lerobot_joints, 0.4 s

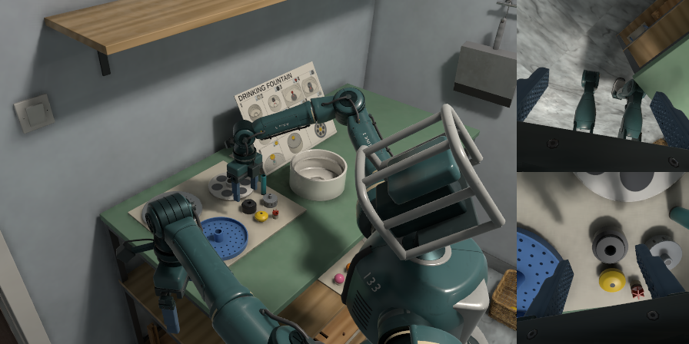R joints -36 124 22 91 -61 72 -134, 456 -431 84, 0 1 -100, -54 -84 -1, 68. L joints 134 27 -112 80 -52 97 -132, 471 142 269, 0 0 -100, 0 -100 0, 110. Torso joints 261. Base. Camera 244 676 964, 12 -80 -58, -99 -15 0
{"right_j1.pos": -35.5, "right_j2.pos": 124.3, "right_j3.pos": 21.5, "right_j4.pos": 90.6, "right_j5.pos": -61.1, "right_j6.pos": 72.4, "right_j7.pos": -134.5, "right_grip.pos": 62, "left_j1.pos": 134.0, "left_j2.pos": 26.7, "left_j3.pos": -112.5, "left_j4.pos": 80.2, "left_j5.pos": -52.2, "left_j6.pos": 96.8, "left_j7.pos": -132.1, "left_grip.pos": 100, "t1.pos": 261.4, "forward.pos": 0.0, "left.pos": 0.0, "turn_left.pos": 0.0}

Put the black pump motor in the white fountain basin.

{"right_j1.pos": -34.3, "right_j2.pos": 123.0, "right_j3.pos": 21.2, "right_j4.pos": 92.0, "right_j5.pos": -62.6, "right_j6.pos": 72.9, "right_j7.pos": -138.8, "right_grip.pos": 62, "left_j1.pos": 134.0, "left_j2.pos": 26.7, "left_j3.pos": -112.5, "left_j4.pos": 80.2, "left_j5.pos": -52.2, "left_j6.pos": 96.8, "left_j7.pos": -132.1, "left_grip.pos": 100, "t1.pos": 261.4, "forward.pos": -0.2, "left.pos": -0.1, "turn_left.pos": 0.0}
